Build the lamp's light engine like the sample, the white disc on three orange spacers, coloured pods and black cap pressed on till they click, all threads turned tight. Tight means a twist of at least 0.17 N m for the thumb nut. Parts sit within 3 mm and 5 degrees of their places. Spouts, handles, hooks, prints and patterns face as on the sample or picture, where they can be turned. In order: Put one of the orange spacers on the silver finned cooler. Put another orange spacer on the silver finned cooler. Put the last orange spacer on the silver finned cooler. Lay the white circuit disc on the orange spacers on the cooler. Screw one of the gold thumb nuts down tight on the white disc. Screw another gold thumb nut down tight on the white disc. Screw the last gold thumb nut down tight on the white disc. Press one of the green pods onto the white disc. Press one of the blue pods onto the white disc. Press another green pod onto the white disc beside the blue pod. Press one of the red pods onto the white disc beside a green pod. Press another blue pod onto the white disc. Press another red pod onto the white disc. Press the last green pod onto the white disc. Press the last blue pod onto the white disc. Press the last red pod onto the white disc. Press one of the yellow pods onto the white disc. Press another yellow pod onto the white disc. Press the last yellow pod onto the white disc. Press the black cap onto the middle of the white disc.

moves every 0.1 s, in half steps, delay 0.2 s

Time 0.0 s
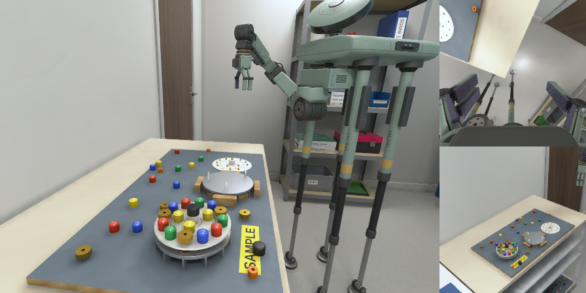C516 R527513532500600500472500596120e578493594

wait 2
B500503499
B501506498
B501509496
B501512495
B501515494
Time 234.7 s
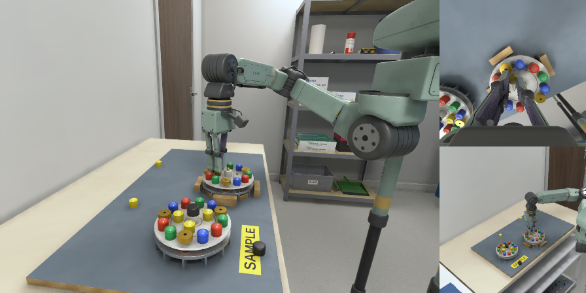C516 R501556398500600500565500576014e562503465

R500530500
R500532500
hold
R498522501
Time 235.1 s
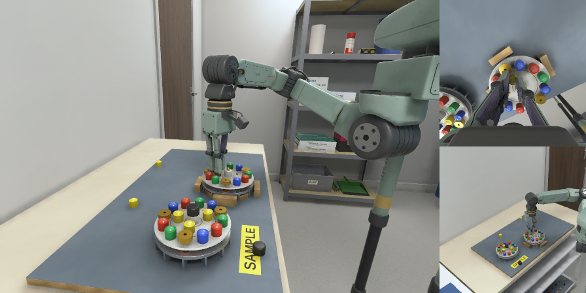C516 R501557398499600500565501576014e562503465

R500512500
R500500500
R500490500
R500488500500500500500
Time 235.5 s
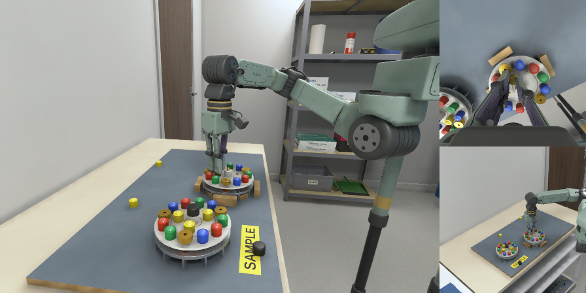C516 R501557398500600500565500576014e562503464

hold
hold
hold
R489492494500502500514
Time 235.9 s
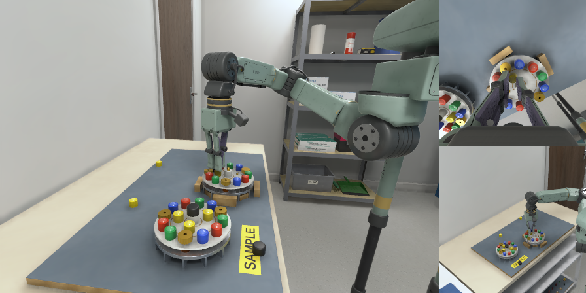C516 R501555398500600500565500576014e562503464

R475484487
R447486475500506500500
R423496464500508500500
R408504455500510500500
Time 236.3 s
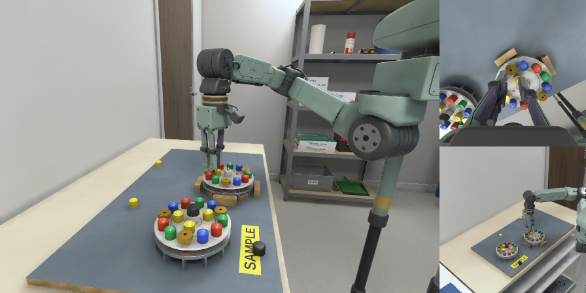C516 R496553396500600500566500575028e557501461

R405510454501510502500
R405514454501512502500
R403516453501512502500
R405520453499510503500
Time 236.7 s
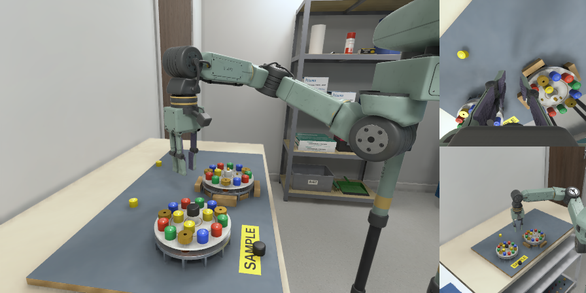C516 R476554386501600500572499569028e540502448

R408524455499510503500
R419526459499510503500
R433526468501508502500
R459524481
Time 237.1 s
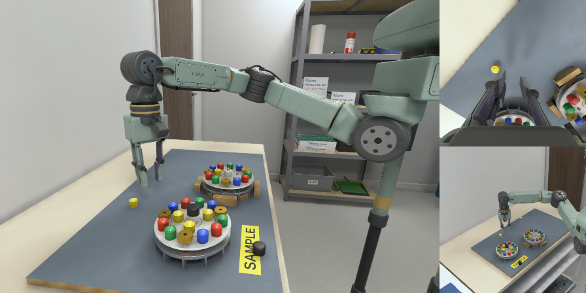C516 R457559377501600500577499564028e527506433

R481520491
R493516499
R498512501
R500506500
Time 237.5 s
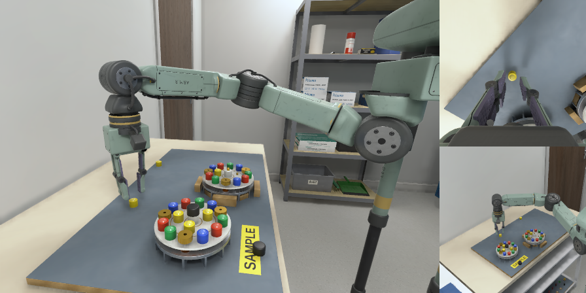C516 R451563374501600500578499562028e523509428

hold
hold
R502508499
R502518499
R500518500
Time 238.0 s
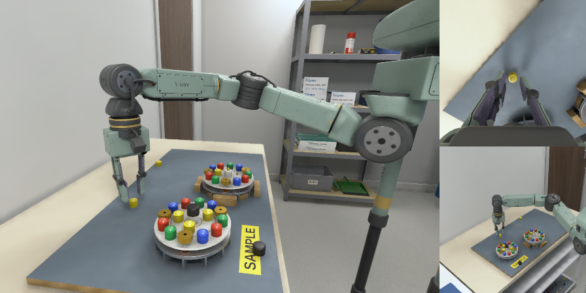C516 R451564374500600500578500562028e523509428

R500514500
hold
hold
hold
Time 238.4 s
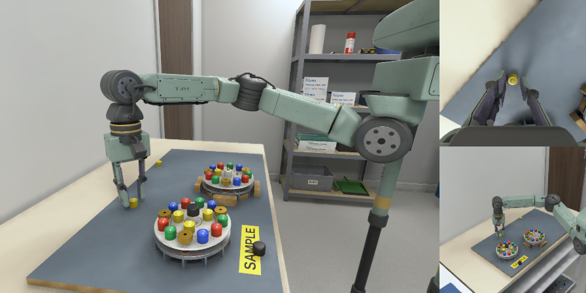C516 R451567374500600500578500562028e523510429

R500500500500500500472
hold
hold
hold
hold
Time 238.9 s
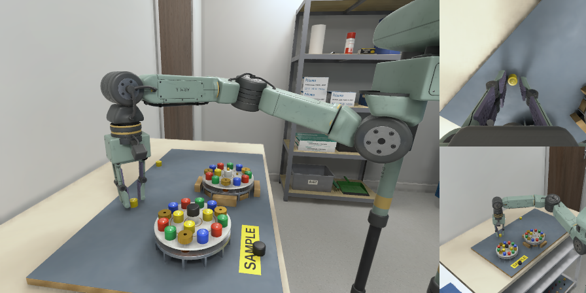C516 R451568374500600500578500562020e523510429

hold
hold
hold
hold
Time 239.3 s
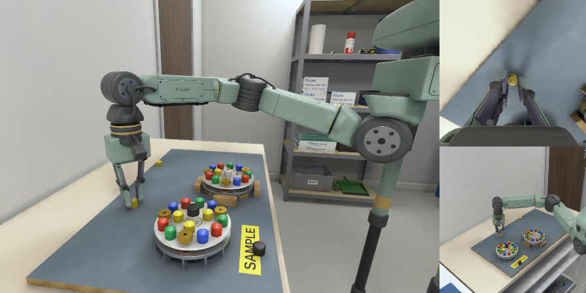C516 R451568374500600500578500562017e523510429

hold
R516492506500502500500
R535482511500504500500
R565468519498506501500
R585460524500508500500
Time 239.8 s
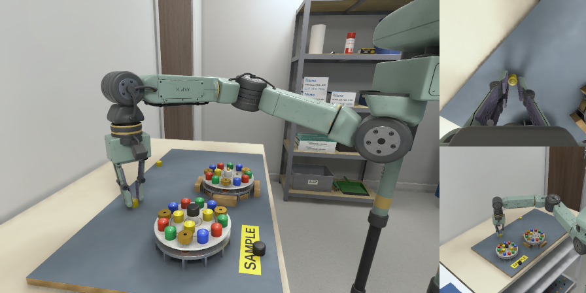C516 R453567375500600501579500562017e525509432

R596456530500510500500
R600456528499510498500
R602458529498510496500
R601462530500508496500e565484554
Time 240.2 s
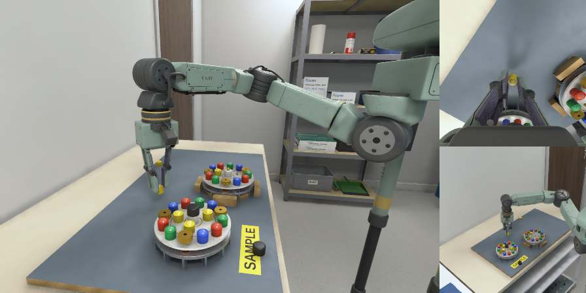C516 R472558380498600500582501557017e538502446

R603466531501508497500e563500553
R603472531501510497500e567502551
R593486527499510498500
R580502522499508498500
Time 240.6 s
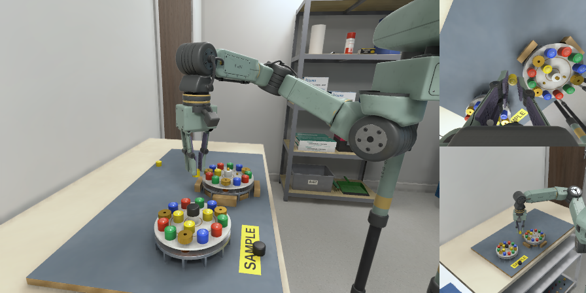C516 R493550386498600500586501551017e553500457

R548516514
R519524505
R504520500
R500514500
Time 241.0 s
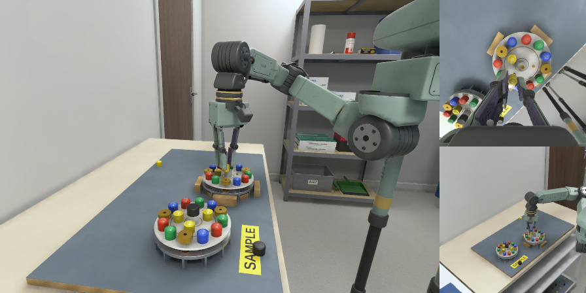C516 R507551390499600500588501547017e561501463

hold
hold
hold
R500508500
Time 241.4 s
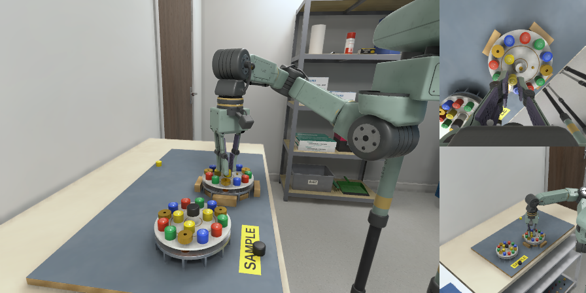C516 R508554390499600500588501547017e561502463

R498514501
R498514501
R500510500
hold
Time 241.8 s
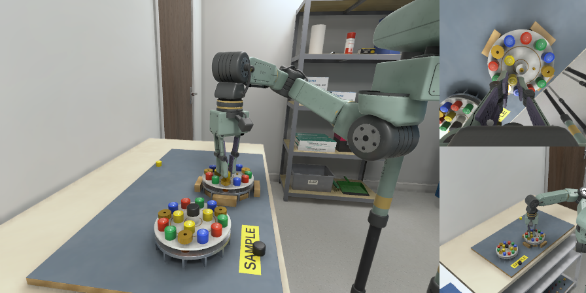C516 R507556390499600500588500547017e561503463

hold
hold
hold
R500500500500500500510
R500500500500500500506
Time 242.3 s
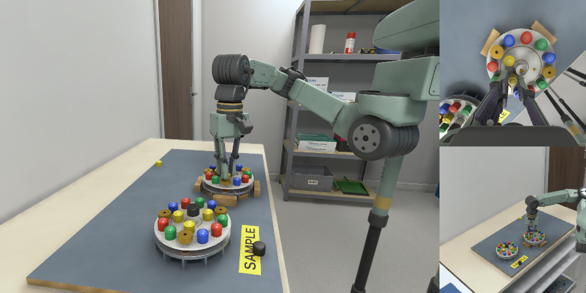C516 R507557390500600500588500547017e560503463

hold
hold
hold
hold
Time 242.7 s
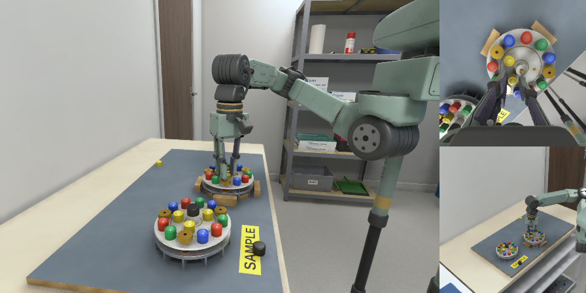C516 R507557390500600500588500547023e560503463

R500494500
R498490501
R498492501
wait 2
R500500500500500500491
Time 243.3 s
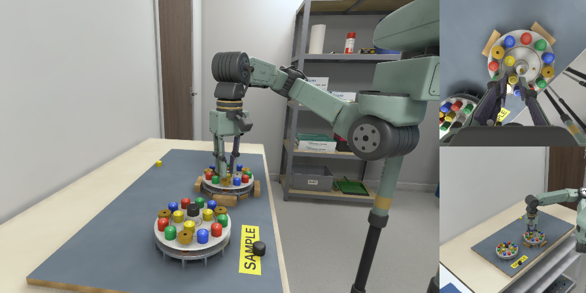C516 R507555391499600500588500547023e561502463

hold
hold
hold
hold
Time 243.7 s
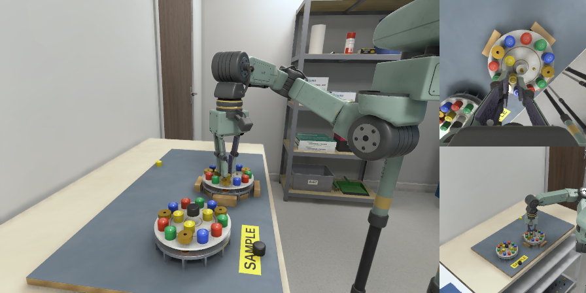C516 R507555391499600500588500547014e561502463

hold
R500504500
R500508500
R500514500
R500518500
R500526500
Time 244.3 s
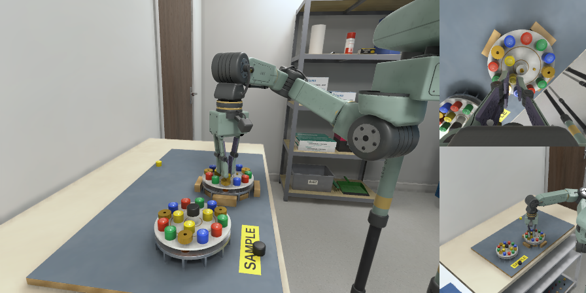C516 R507556391499600500588500547014e560503463

R500530500
R500532500
hold
R500522500
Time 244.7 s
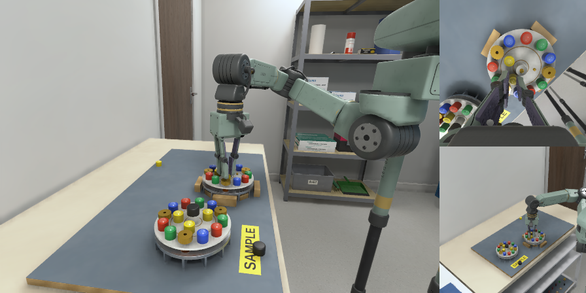C516 R507557391499600500588501547014e560503464

R500512500
R500500500
R500490500
R500488500
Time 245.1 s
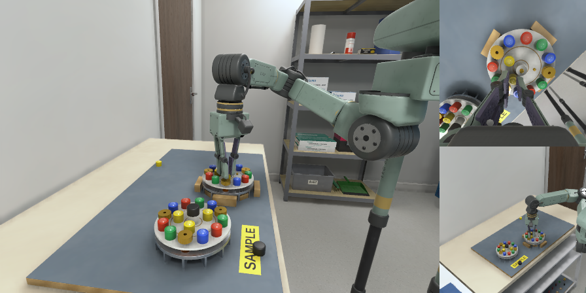C516 R507556390500600500588500547014e560503463

hold
hold
hold
R495484502500504500514
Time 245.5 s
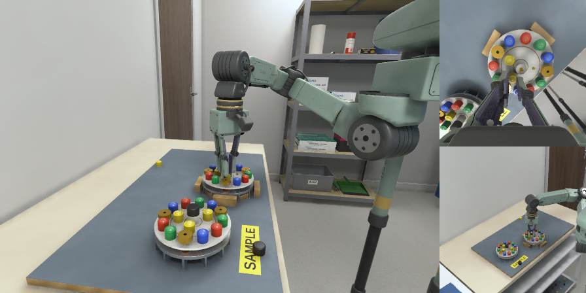C516 R507555391500600500588500547014e561502463

R487468510500508500500
R466462528500518500500
R445468548500530500500
R431482561499540498500
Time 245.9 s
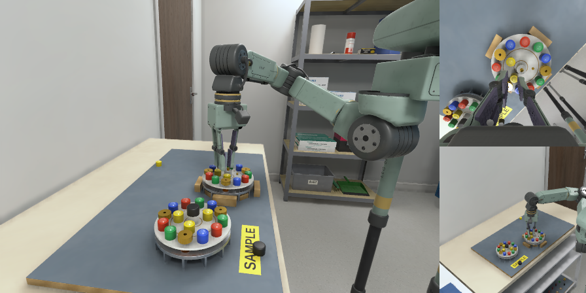C516 R504549393499600500591501541026e561500463

R423496567500544500500
R417506570503546501500
R417512570503546501500
R417518570501546502500
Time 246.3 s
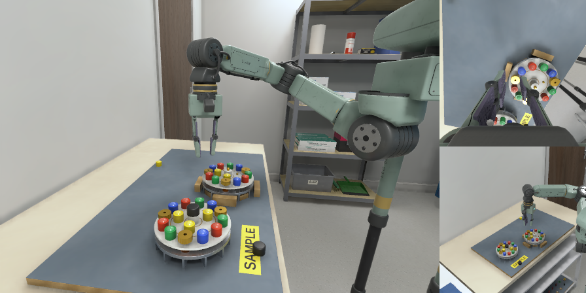C516 R488547407500600500599500511028e559499461

R417522570501546502500
R421526568501546502500
R421528568501546502500
R420532566501544502500
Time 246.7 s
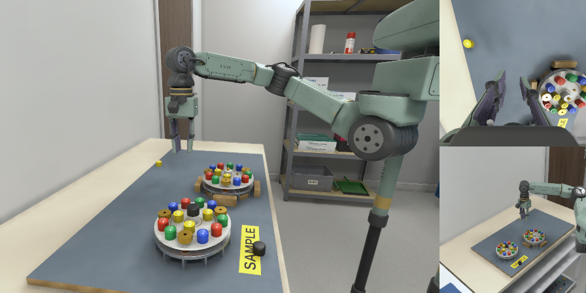C516 R472551420501600500598499481028e554501459

R422532565501542502500
R433532556503538501500
R444532547503532503500
R464528527502520504500
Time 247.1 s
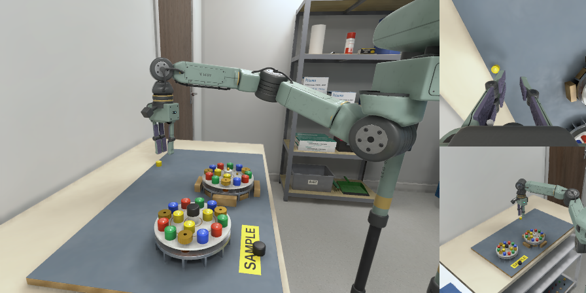C516 R454558436501600499585498447028e542507452

R482524514501510502500
R493518503
R497512499
R499506498
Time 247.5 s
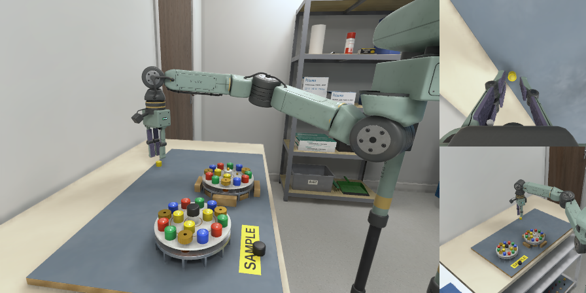C516 R449563440501600500580499439028e538510450

hold
hold
R500510500
R500518500
R500520500
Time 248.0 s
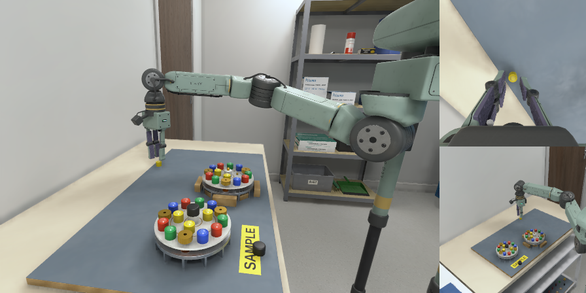C516 R449564440500600500580500440028e539510450

R500514500
hold
hold
R499500498
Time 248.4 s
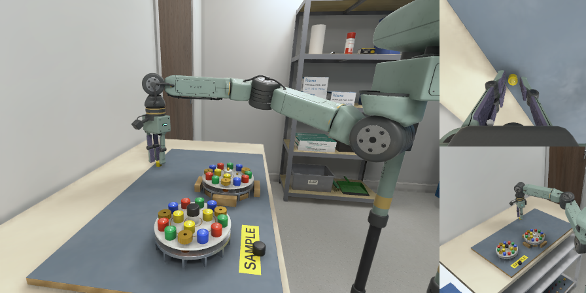C516 R449568440500600500580500440028e539512451

hold
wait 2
R500500500500500500472
hold
hold
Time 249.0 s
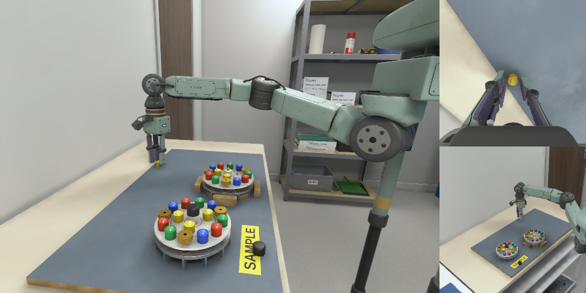C516 R449568440500600500580500440027e539512450

hold
hold
hold
hold
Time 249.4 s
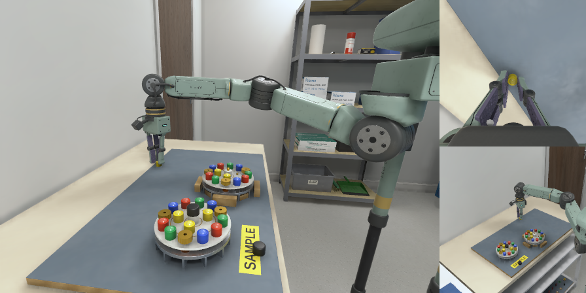C516 R449568440500600500580500440017e539512450

hold
hold
hold
R513490494500506500500
R526480484500514500500
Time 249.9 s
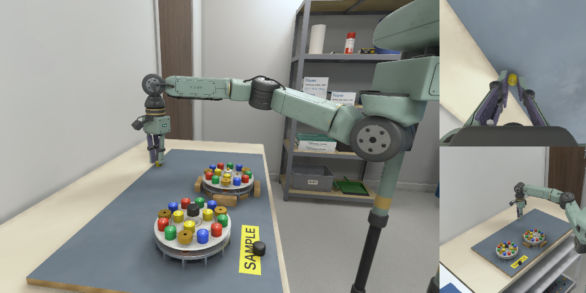C516 R449568440500600500580500440017e539512450

R551470471500524500500
R571466458500534500500
R583464450500540500500
R587466449499542498500
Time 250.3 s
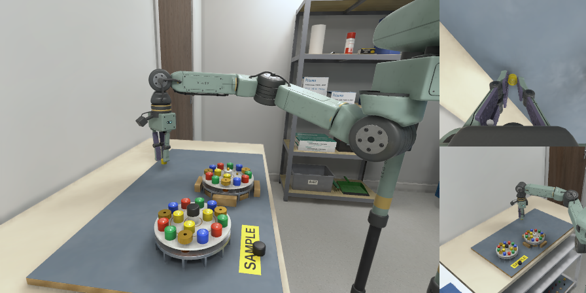C516 R459562434499600501568501427017e547506456

R587468449497544497500e553480527
R588470446497546497500e550484524
R588472446499544498500e545492522
R589472445499544498500e544496520
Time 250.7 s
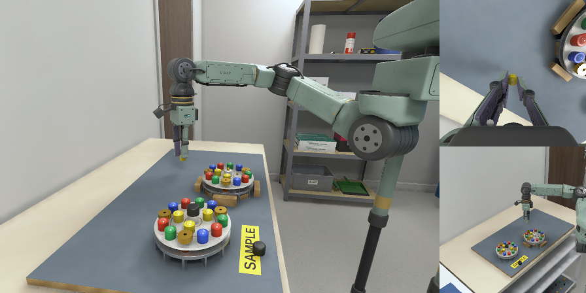C516 R477555423499600500542500409017e559500462

R590476447499544498500e542492516
R592478446498546496500e535500515
R589482445499546498500e533496511
R588490446499546498500e534488507
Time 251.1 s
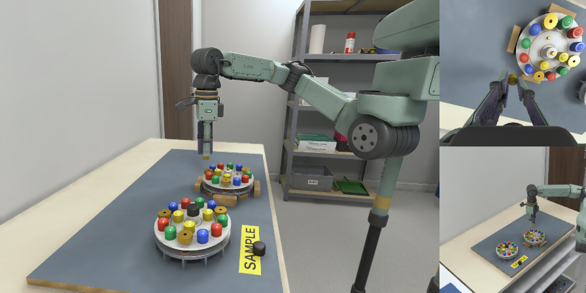C516 R497550411499600501511501401017e568498465

R576502453499538498500e522504510
R559514465497530499500e509520511
R534522478497518497500
R513522490
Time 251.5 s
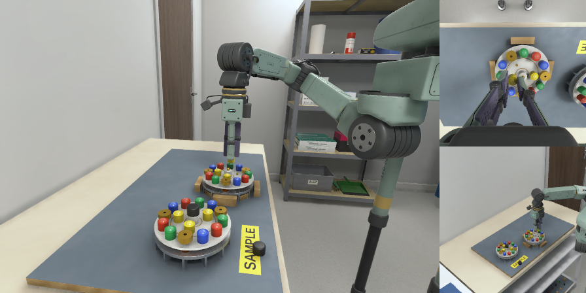C516 R513550401499600501482501402017e574499467

R503518497499502498500
R500512500
hold
hold
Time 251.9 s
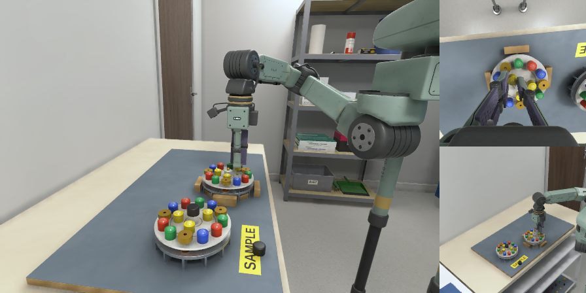C516 R515554400501600500478500402017e574500468

hold
R500506500
R500512500
R500514500
R500510500
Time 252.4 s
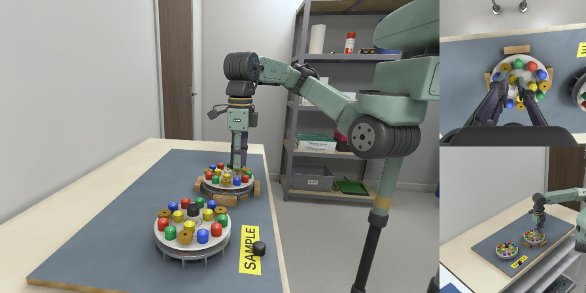C516 R515555400500600500479500402017e574501468

R500506500
R500502500
hold
hold
